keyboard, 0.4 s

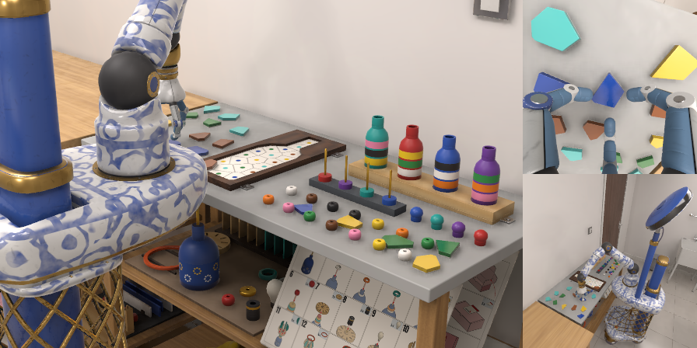R -235 678 2008, 0 100 0, -46 0 89, 53, tips 0 -35 136, 30 17 136, -30 17 136. Base. Camera 708, 0 36 93, 100 0 0

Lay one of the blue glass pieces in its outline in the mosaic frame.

> f2 w1
